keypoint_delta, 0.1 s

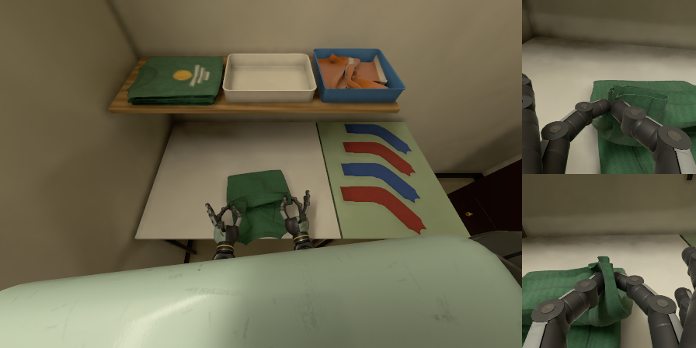R 116 698 299, -19 7 98, 98 0 19, 0, tips 0 -10 146, 23 78 145, 0 8 148, -23 77 145. L -128 700 260, -3 22 98, 100 1 3, 0, tips 0 11 144, 23 -84 143, 0 -6 147, -23 -86 142. Base. Head -6 59. Camera 1596, 0 86 52, 100 0 0

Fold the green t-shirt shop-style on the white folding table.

R501500497503501501495501499t500533477i500500500m500451459r500501500 L501500498500500499500500499t500469481i500495496m500544463r500499500 B500500500
